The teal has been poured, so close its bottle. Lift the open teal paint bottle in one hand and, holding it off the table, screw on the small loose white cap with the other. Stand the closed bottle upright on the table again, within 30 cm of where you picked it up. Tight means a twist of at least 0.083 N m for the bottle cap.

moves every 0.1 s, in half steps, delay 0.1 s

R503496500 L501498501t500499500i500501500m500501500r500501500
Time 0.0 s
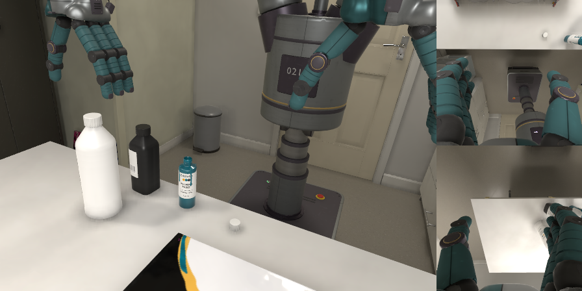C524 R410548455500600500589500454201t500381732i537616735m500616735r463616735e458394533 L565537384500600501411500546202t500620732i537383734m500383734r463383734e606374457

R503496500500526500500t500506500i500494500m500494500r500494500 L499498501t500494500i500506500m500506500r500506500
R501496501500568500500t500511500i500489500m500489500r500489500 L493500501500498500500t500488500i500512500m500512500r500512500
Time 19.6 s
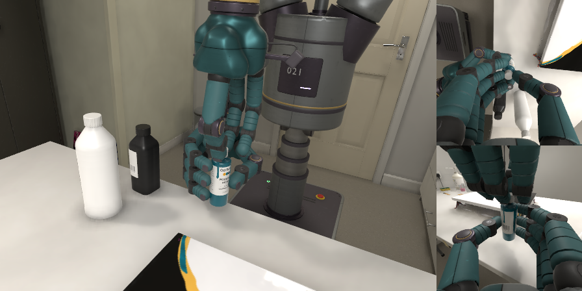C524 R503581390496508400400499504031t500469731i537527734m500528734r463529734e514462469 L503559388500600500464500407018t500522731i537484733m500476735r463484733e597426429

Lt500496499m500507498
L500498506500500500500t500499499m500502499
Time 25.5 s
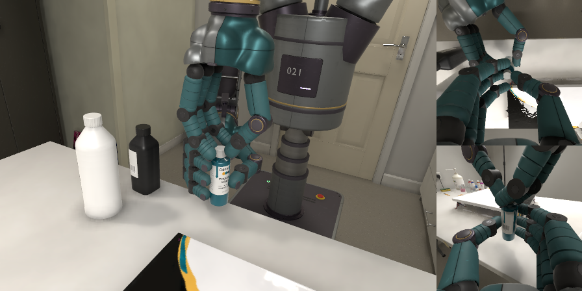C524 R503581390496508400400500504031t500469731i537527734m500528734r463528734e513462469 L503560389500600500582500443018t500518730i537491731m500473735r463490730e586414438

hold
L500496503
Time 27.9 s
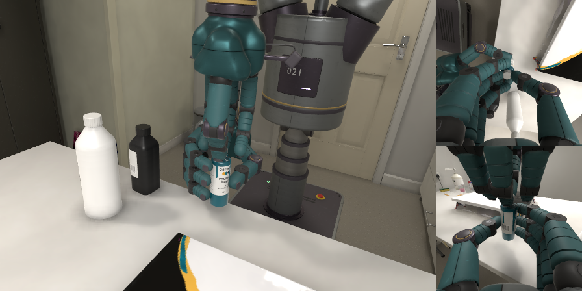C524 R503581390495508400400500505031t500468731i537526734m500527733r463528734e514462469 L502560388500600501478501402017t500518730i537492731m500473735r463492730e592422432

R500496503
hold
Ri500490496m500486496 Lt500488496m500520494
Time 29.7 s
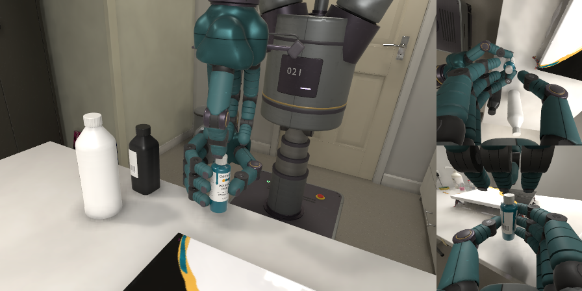C524 R503586390495508400400499505031t500468731i537526734m500527734r463528734e513466470 L503554390500600500478500402047t500538732i537464734m500463734r463464734e594417433

R501524504 L538440544
R503514503 L542452548
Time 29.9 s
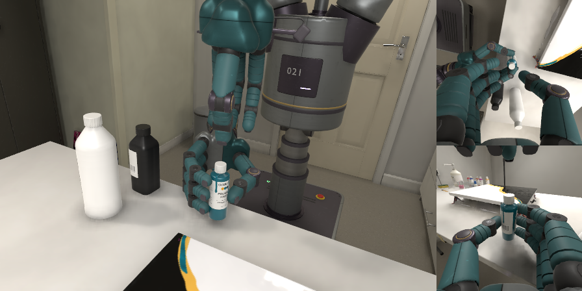C524 R503591390496509400400500504031t500468731i537526734m500527734r463528734e513470470 L505548393499600500478500402050t500540732i537463734m500462734r463462734e598410435

R501506501 L541466547
R500502503503500500500 L534480540
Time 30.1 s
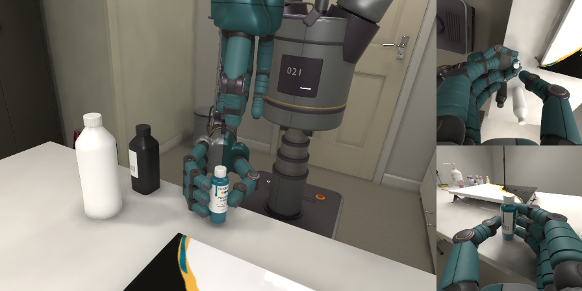C524 R503593390496509400400500504031t500468731i537526734m500527734r463528734e513473470 L510543398499600499478499402050t500540732i537463734m500462735r463462734e603403437

R499500501 L526488531
L515492519
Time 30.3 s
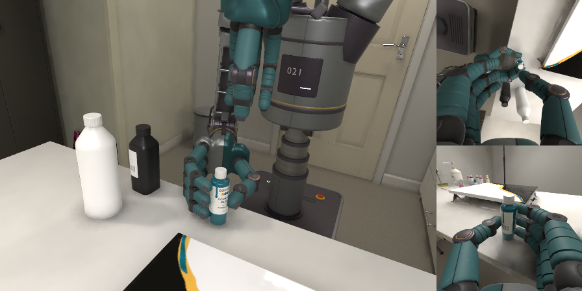C524 R503593390496509401400500504031t500468731i537526734m500527734r463528734e513473470 L514540402499600499478499402050t500540732i537463734m500462735r463462734e606398438

hold
Rt500525491
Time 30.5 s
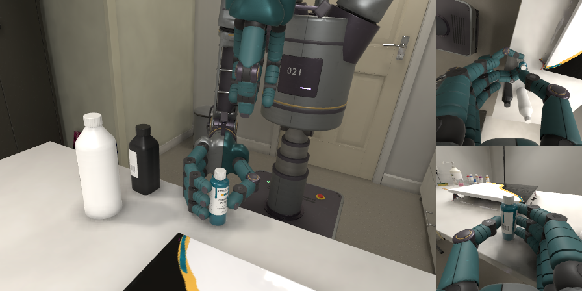C524 R503594390496510401400500504031t500468731i537526734m500527734r463528734e513473470 L515540404499600499478499402050t500540732i537463734m500462735r463462734e608397439

hold
hold
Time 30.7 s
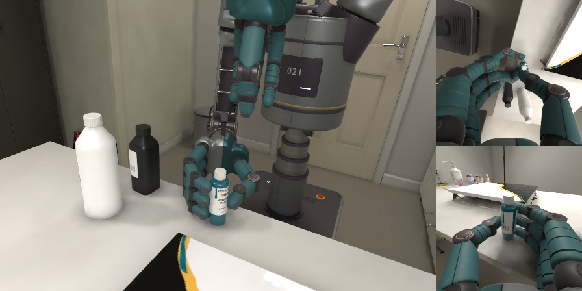C524 R503594390496510401400500504031t500468731i537526734m500527734r463528734e513473470 L516540404500600500478500402050t500540732i537463734m500462735r463462734e607397439

hold
R500498503
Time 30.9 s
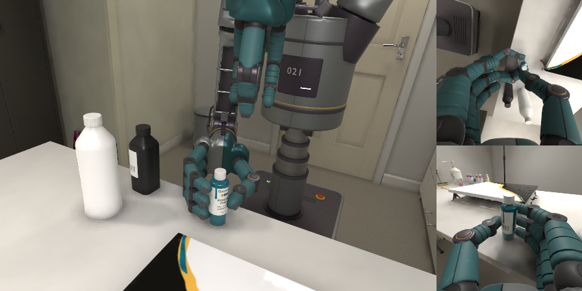C524 R503594390496510401400500504031t500468731i537526734m500528734r463528734e513473470 L515540404500600501478501402050t500540732i537463734m500462735r463462734e607398438

R500500503
R501502501
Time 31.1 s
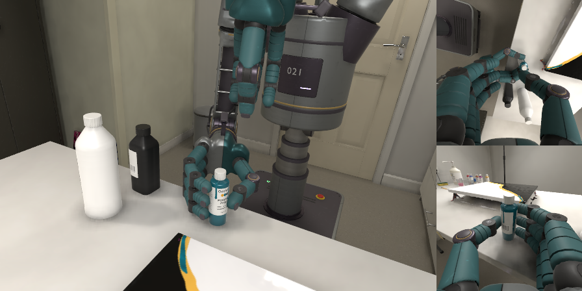C524 R503594390496510401400500504031t500468731i537526734m500528734r463528734e513473470 L515540404500600501478501402050t500540732i537463734m500462735r463462734e607398438

R501502501
R501496501
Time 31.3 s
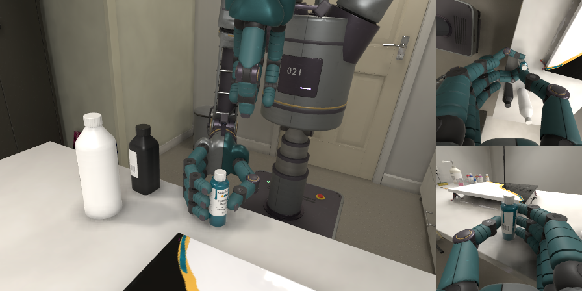C524 R503594390496510401400500504031t500468731i537526734m500528734r463528734e513473470 L515540404500600501478501402050t500540732i537463734m500462735r463462734e607398438

hold
hold
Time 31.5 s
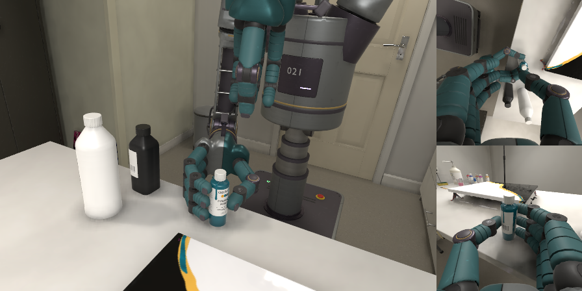C524 R503594390496510401400500504031t500468731i537526734m500528734r463528734e513473470 L515540404500600501478501402050t500540732i537463734m500462735r463462734e607398438

hold
R500496503
hold
Rt500523491i500490497m500487496r500488496
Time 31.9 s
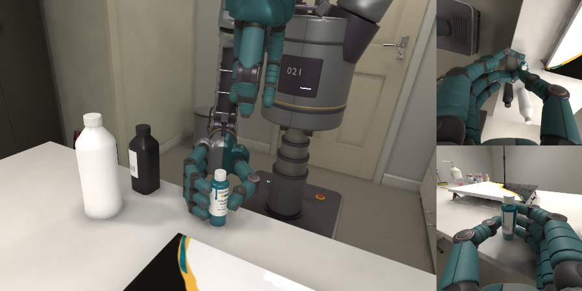C524 R503594390496510401400500504031t500468731i537526734m500528734r463528734e513473470 L515540404500600501478501402050t500540732i537463734m500462735r463462734e607398438

Rt500511496i500495498m500493498r500494498
Rt500499500i500501500m500500501r500500501
Rm500501500r500501500
Rt500499500i500502500m500502500r500502500
Rt500499500i500502500r500502500
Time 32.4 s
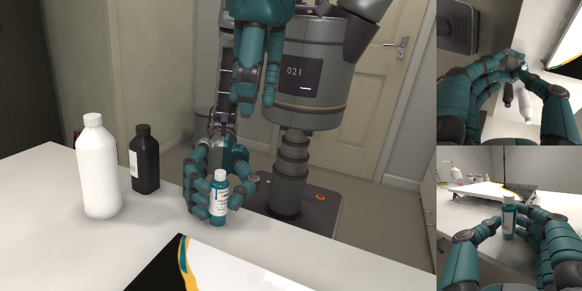C524 R503594390496510401400500504034t500466732i537528734m500529734r463529735e513473470 L515540404500600501478501402050t500540732i537463734m500462735r463462734e607398438

Rt500497500i500503500m500503500r500503500
Rt500494500i500506500m500505500r500505500
